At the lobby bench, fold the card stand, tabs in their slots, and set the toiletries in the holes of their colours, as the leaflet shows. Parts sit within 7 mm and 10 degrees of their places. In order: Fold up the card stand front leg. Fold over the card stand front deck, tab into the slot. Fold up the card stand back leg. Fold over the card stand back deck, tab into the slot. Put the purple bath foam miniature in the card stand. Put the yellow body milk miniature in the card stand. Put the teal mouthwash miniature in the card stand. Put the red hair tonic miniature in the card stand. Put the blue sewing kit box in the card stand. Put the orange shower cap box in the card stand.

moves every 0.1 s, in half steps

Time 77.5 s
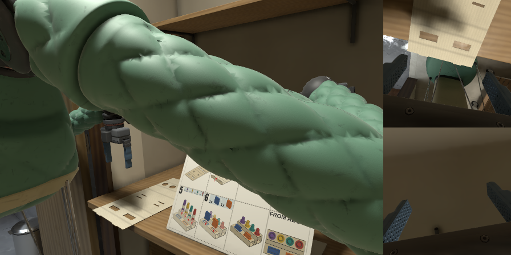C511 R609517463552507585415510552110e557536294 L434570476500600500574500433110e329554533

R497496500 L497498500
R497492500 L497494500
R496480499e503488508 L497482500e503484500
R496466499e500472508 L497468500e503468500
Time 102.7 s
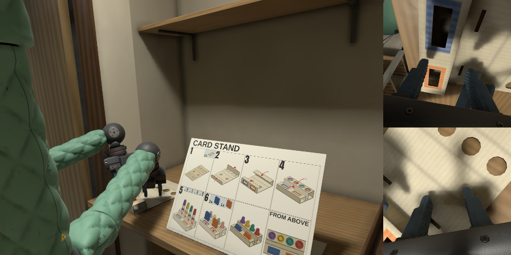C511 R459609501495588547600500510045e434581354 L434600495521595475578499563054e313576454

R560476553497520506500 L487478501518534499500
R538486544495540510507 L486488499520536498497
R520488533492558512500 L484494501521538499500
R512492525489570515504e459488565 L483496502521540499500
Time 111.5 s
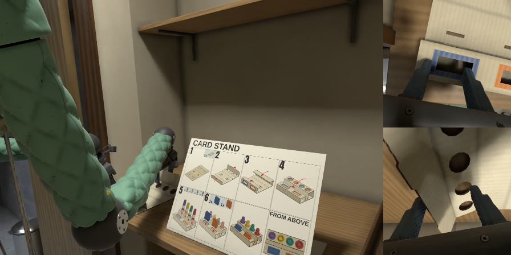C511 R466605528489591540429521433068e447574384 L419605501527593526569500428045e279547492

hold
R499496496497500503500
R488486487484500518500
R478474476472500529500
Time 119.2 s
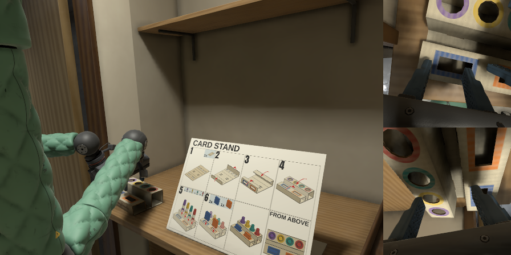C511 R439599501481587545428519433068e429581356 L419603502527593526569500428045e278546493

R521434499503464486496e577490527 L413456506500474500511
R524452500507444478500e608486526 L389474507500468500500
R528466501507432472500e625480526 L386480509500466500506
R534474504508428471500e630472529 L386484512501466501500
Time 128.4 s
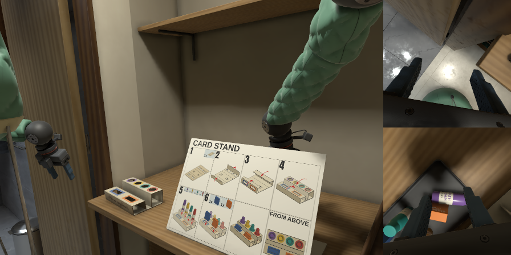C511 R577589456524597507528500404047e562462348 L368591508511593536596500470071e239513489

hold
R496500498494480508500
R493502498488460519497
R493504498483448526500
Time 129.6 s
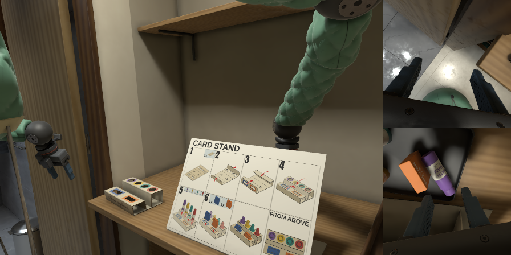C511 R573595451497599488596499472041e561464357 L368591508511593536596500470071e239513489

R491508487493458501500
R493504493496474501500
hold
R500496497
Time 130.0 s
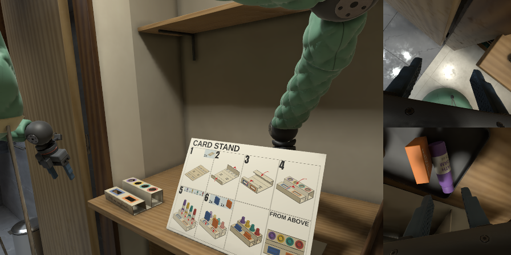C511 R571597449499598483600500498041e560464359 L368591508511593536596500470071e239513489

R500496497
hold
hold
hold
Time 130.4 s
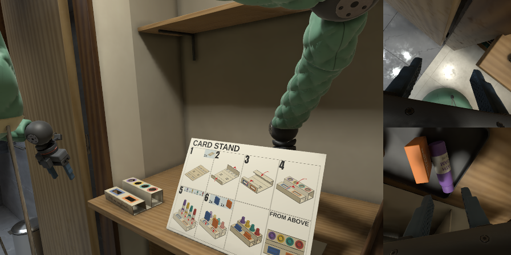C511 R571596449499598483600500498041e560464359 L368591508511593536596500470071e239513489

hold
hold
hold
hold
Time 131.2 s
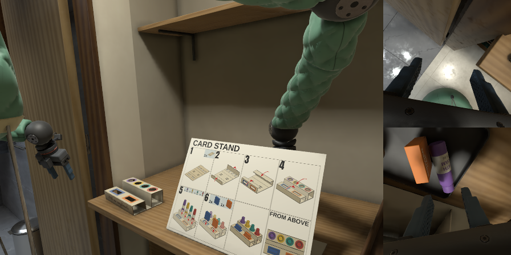C511 R571596449499598483600500498041e560464359 L368591508511593536596500470071e239513489

hold
hold
hold
hold
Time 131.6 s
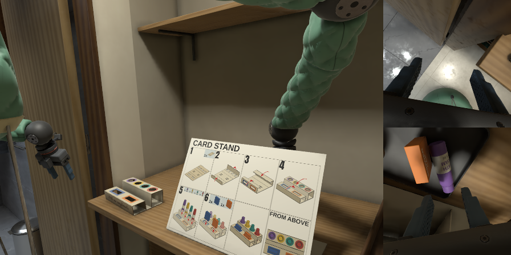C511 R571596449499598483600500498041e560464359 L368591508511593536596500470071e239513489

hold
R499514499500502500497
R497530497
R497540497500504500500
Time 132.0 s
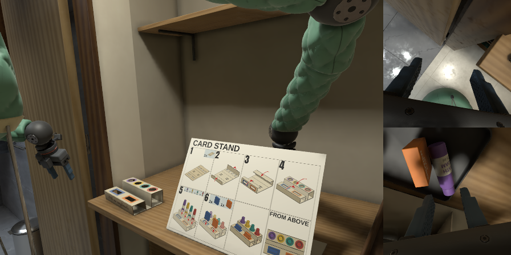C511 R571599449499598483600500497038e560467360 L368591508511593536596500470071e239513489

R497538497
R497534500500502500500
R499530499500502500500
R499526499e492522527
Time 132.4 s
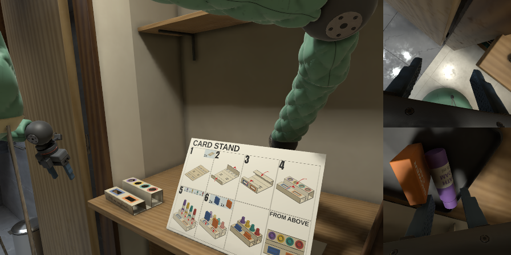C511 R571607450498598482600501495038e559472362 L368591508511593536596500470071e239513489

R499522499
R499518499
R499512499501500499484
hold
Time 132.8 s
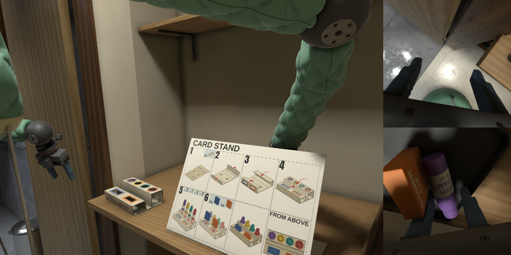C511 R571612449499598483600500494038e558474364 L368591508511593536596500470071e239513489

R499500499
hold
R497500497
R499490499
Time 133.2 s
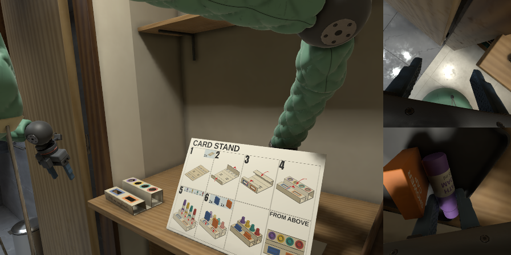C511 R571612450499599483600500494026e558474364 L368591508511593536596500470071e239513489

R499476499
R501448499
R503428497e509464495
R501412504
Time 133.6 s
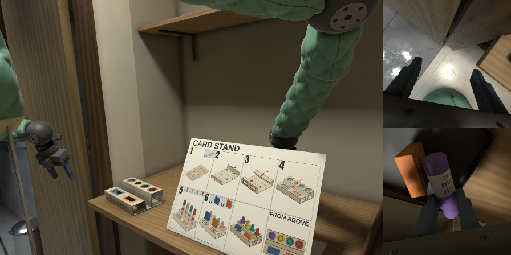C511 R572601450499599483600500494026e559469361 L368591508511593536596500470071e238513489

R494406517
R477400540499504501500
R461402563499510501500e498462542
R443420585500518500500e492470568
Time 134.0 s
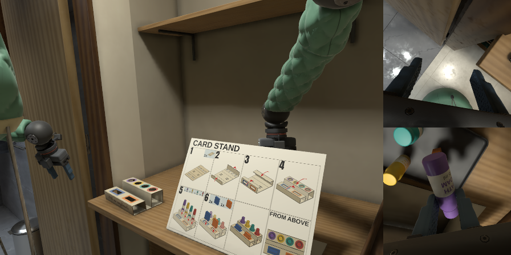C511 R566581460498599483599500489026e561459362 L368591508511593536596500471071e238513489

R429444598500524500500e485490584
R418468603500528500500e479506595
R414484601500532500500e475516599
R411490604500534500500e467520609
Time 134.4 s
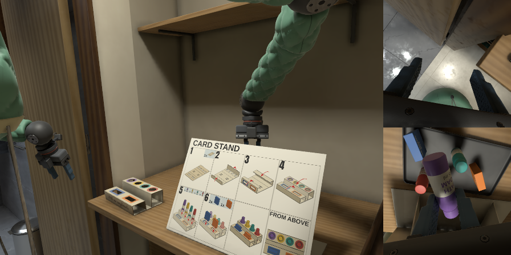C511 R549575482494598483595500468026e557457378 L368591508511593536596500470071e239513489

R409496605500536500500e462524606
R408502604501536501500e456528609
R411508598503536500500e453534603
R413510597501536499500e448536600
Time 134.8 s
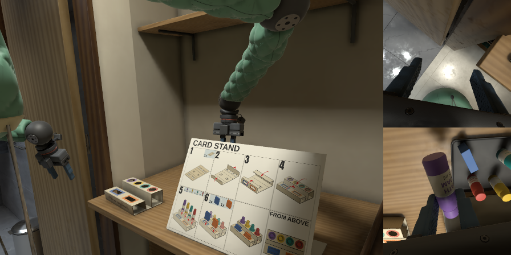C511 R530577505490598485583500444026e549461399 L368591508511593536596500470071e239513489

R410516594501534499500e442540602
R410522594503532500500e436544599
R408528595503530500500e428548599
R411538590500526500500e420554596
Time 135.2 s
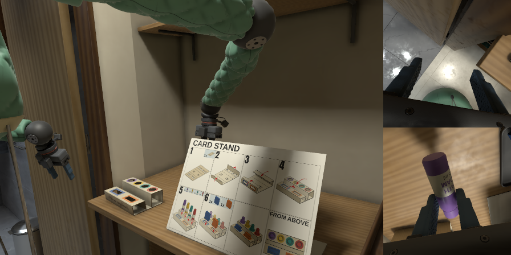C511 R510583525487598488568500427026e538468418 L368591508511593536596500471071e239513489

R412550587500522500500e410562597
R425566575e406572584
R438578560503504500500e405578574
R457586536e414578555
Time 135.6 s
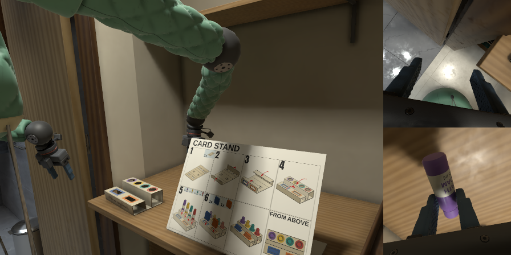C511 R496595540486598488562500422026e520480435 L368591508511593536596500470071e239513489

R480578516e431570537
R494560503501500499500
R499538499
R502516496
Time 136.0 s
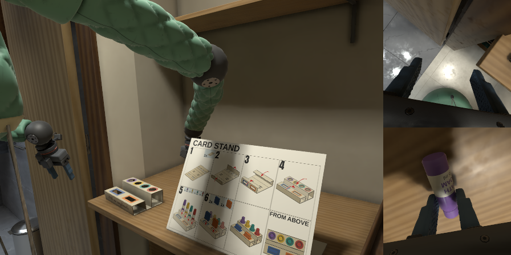C511 R493610542486598489562500421026e512490439 L368591508511593536596500470071e239514489

hold
hold
hold
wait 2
R502496496
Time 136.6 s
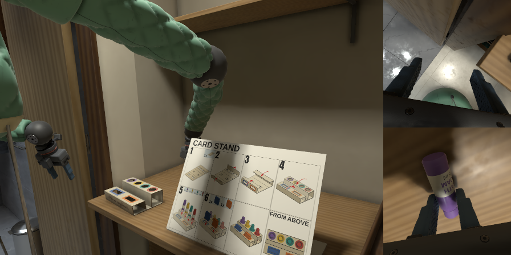C511 R493610542486598489562500421026e512491439 L368591508511593536596500471071e239514489

hold
R502496496
hold
hold
R500504497
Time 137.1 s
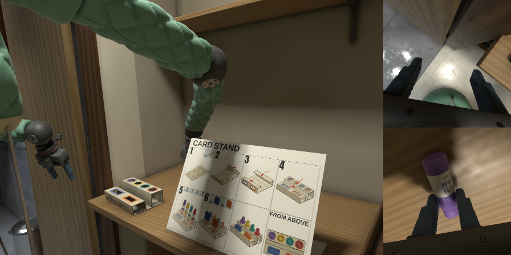C511 R494610542486598489562500421026e512491438 L368591508511593536596500470071e239514489

R500514497
R499514496
R500510497500500500513
hold
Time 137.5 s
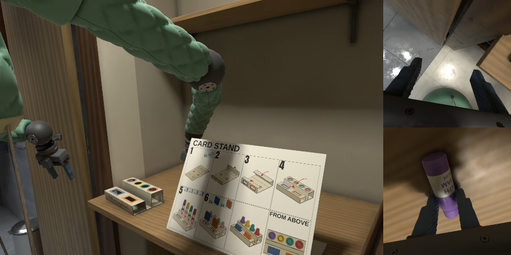C511 R493613542486598489562500421026e510493439 L368591508511593536596500470071e239514489

hold
hold
R502498496503500497500
R502494496509500489500
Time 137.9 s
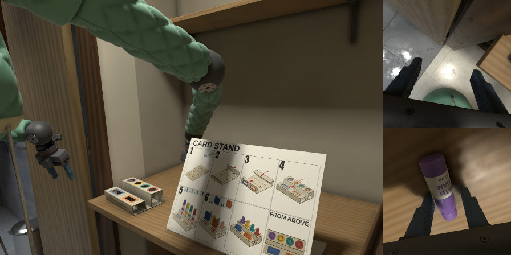C511 R493614542487599489562500421039e510493439 L368591508511593536596500470071e239514489

R500492497515500481500
R500490497521500473500e510466507
R497492497527500467500e508456512
R501492499530500462500e504464510
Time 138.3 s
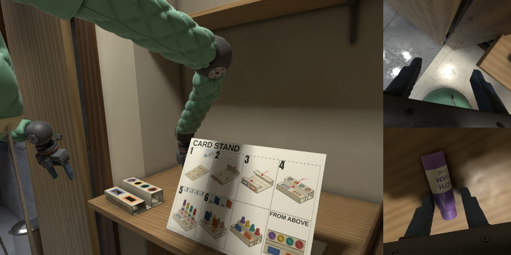C511 R494613542509599507562500421039e515484438 L368591508511593536596500471071e239514489

R500496497530500462500e500494503
R499498496531500460500e500522492 L500498497
R500496497531500460500e496530490
R500496497531500463500
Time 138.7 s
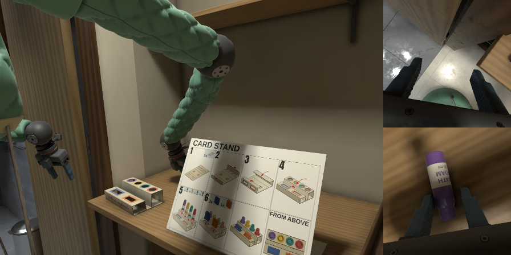C511 R494612542536589528562500421039e517484436 L368591508511593536596500470071e239514489

R499496499530500464500e483546496
R499498499525500468500
R500500497519500474500
R500496500512500484500
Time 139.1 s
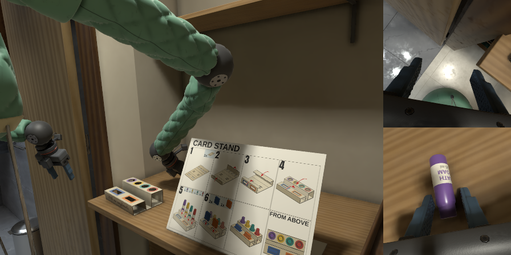C511 R493613542553574541562500421039e515490435 L368591508511593536596500470071e239514489

hold
R503496497501500499500
hold
hold
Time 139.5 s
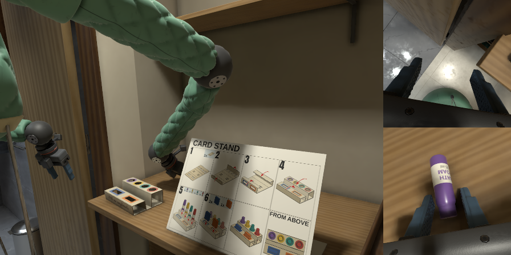C511 R493613542554573542562500421039e515491436 L368591508511593536596500470071e239514489

Re482482525
Re471460543
Re462448554
Re458450552
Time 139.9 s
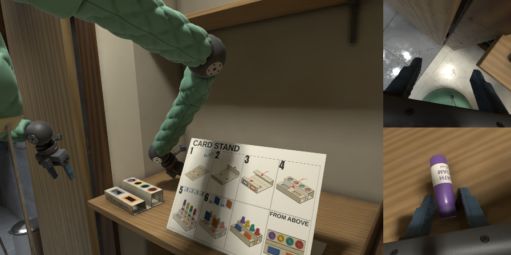C511 R493613542554573542562500421039e511483442 L368591508511593536596500471071e239514489

Re452450555
Re448454553
Re447460549
Re453470538
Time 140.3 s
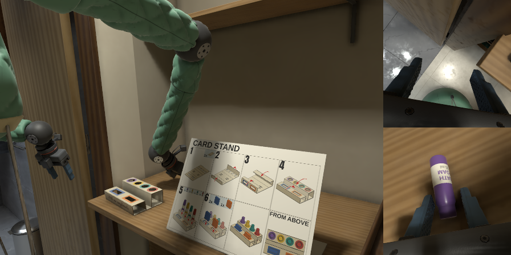C511 R493613542554573542562500421039e503471452 L368591508511593536596500470071e239514489

hold
hold
hold
hold
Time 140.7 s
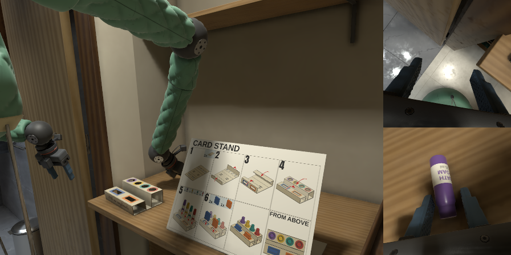C511 R494613542554573542562500421039e500469454 L368591508511593536596500470071e239514489

R500496497500500500483
hold
hold
hold
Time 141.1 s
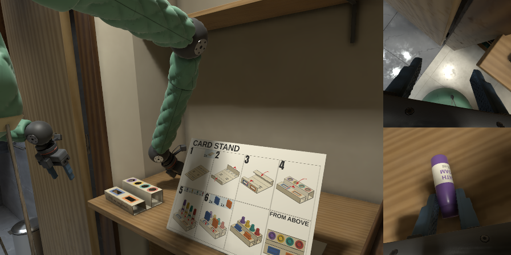C511 R493613542554573542562500421026e500469454 L368591508511593536596500470071e239514489

hold
hold
R500486497
R499458496e526502484
R493430495496500504500e558494460
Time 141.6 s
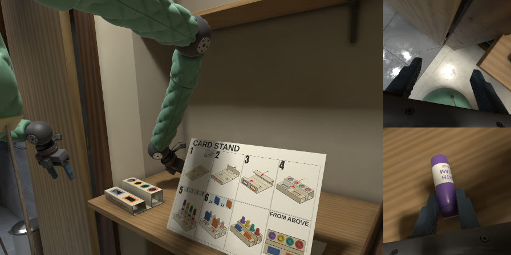C511 R493609542554573542562500421026e503468453 L368591508511593536596500470071e239514489

R483410491485498516500e577490445
R471404489475496529500e579492435
R457418485464496538500e566516436
R446434482460496545500e540520458
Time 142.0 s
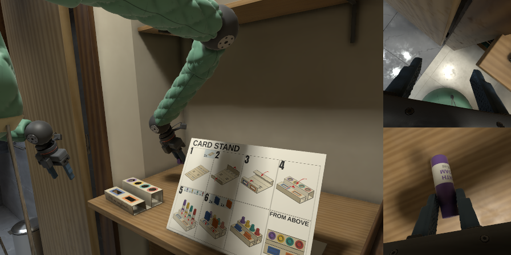C511 R486590540535590525564497423026e520465439 L368591508511593536596500471071e239514489

R437448479458494546500
R433452480457494548500
R429462476457494548500
R426466473457494548500
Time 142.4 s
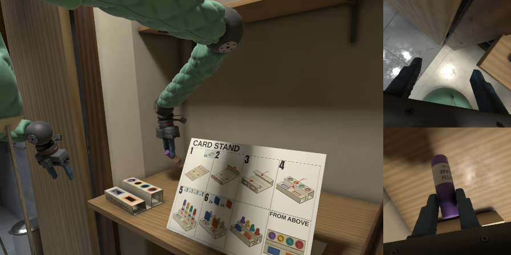C511 R472581536501600496568496427026e523467436 L368591508511593536596500470071e239514489

R426470470457494548500e470552517
R423474470457494548500e458556525
R419476468456494546500e449562528
R414480465457494545500e444570527
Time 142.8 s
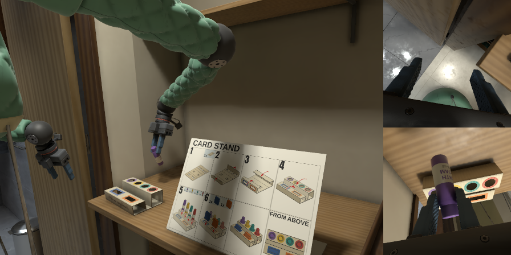C511 R456576530470589466572498431026e518477439 L368591508511593536596500470071e239514489

R405486459457494545500e437576529
R404498455462496541500e437578523
R413516455475498526500e448564515
R431530460488500514500e463550507
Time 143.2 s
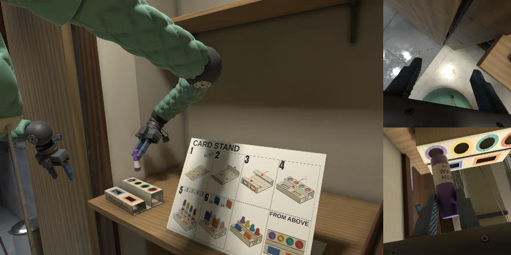C511 R437578521452569446574500433026e509491441 L368591508511593536596500470071e239514489

R459532473e470536509
R482528484
R496516493
hold
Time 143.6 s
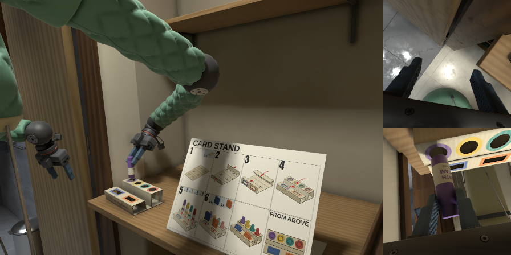C511 R433583519451568446574500433026e506496441 L368591508511593536596500470071e239514489

hold
hold
R496498496496498496500
R493500495492500494500
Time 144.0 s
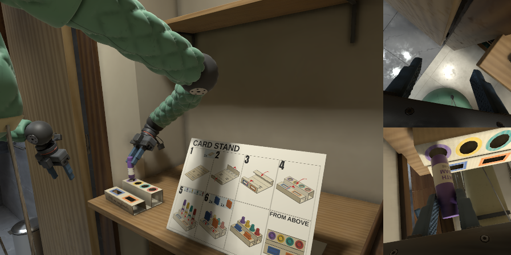C511 R432583519452568444574498433026e506495441 L368591508511593536596500471071e239514489

R494504497
R499508496
R500512494
R502516496
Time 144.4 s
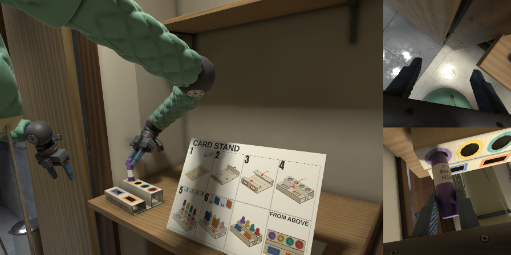C511 R432586519452567443574496433026e504497442 L368591508511593536596500470071e239514489

R500530497
R499542496
R497546494e461528517
R500542497
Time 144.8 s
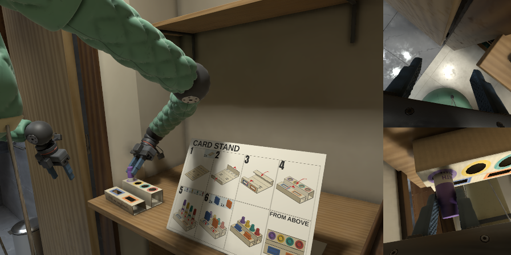C511 R432595519452567443574496433026e500501443 L368591508511593536596500471071e239514489

R500530497
R499520496
hold
hold
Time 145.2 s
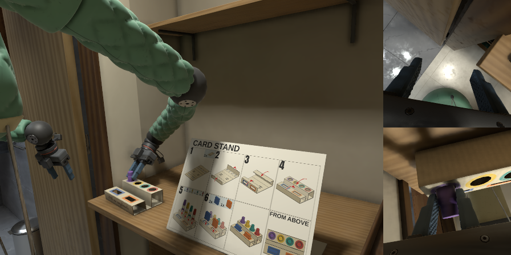C511 R432599519452567443574496433026e497504443 L368591508511593536596500470071e239514489

hold
R500496497500498500513
hold
R500496497500500500500
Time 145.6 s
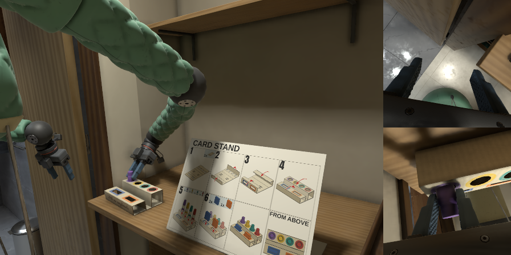C511 R432598519453567443575496434026e497504443 L368591508511593536596500470071e239514489

hold
hold
hold
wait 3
R500496497
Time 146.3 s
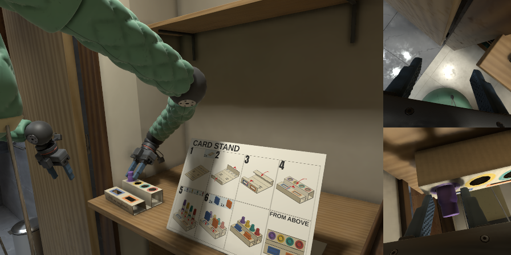C511 R432598519453567443574496433039e497504443 L368591508511593536596500470071e239514489

R501488499
R506476503
R524468511500502497500
R549466520500506494500
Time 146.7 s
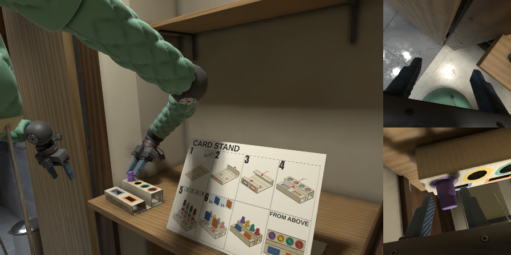C511 R434595520453568443574495433039e499502443 L368591508511593536596500470071e239514489

R580472516502514487500e520472501
R606480500504522480500e549464482
R625484482504528472500e571458465
R629488466504534466500e583454448
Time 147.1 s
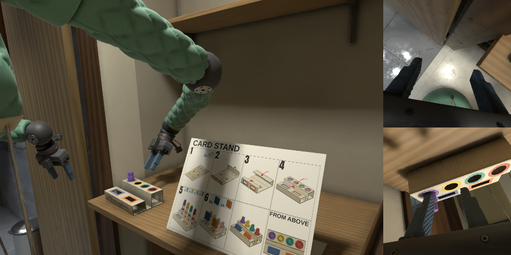C511 R454591521455575451562487423039e511493438 L368591508511593536596500470071e239514489

R633484456504540461503e589444440
R629482452505544458500e585438436
R627480451505546455500e575436439
R631478450505548452500e568428441
